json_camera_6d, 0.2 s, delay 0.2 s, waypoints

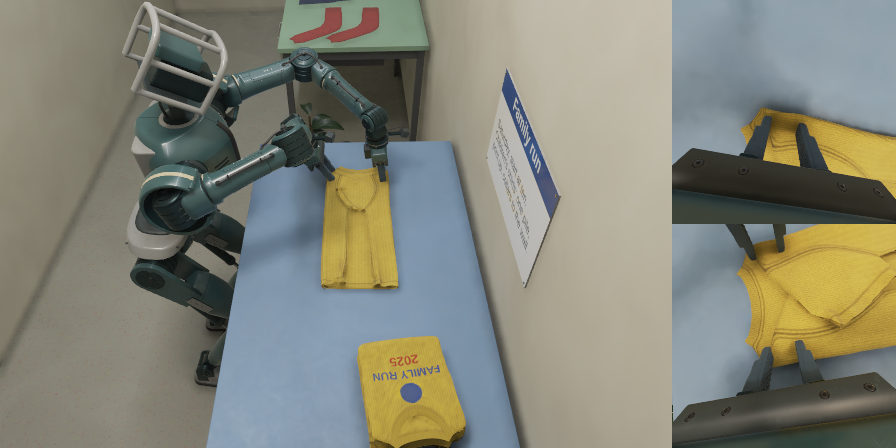R -17 -163 1685, 53 60 60, -1 72 -70, 32. L 147 -161 1679, 17 69 70, -1 72 -70, 35. Base. Camera 1906, -3 -69 -72
{"right": {"position": [-0.017, -0.163, 1.685], "rotation": [0.848, -0.360, -0.388, -0.014, 0.717, -0.697], "gripper": 0.032}, "left": {"position": [0.147, -0.161, 1.679], "rotation": [0.985, -0.110, -0.130, -0.013, 0.716, -0.698], "gripper": 0.035}, "base": [0.000, 0.000, 0.000]}

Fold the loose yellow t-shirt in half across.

{"right": {"position": [-0.014, -0.159, 1.688], "rotation": [0.853, -0.355, -0.383, -0.014, 0.717, -0.697], "gripper": 0.032}, "left": {"position": [0.148, -0.156, 1.684], "rotation": [0.988, -0.098, -0.120, -0.013, 0.718, -0.696], "gripper": 0.035}, "base": [0.000, 0.000, 0.000]}
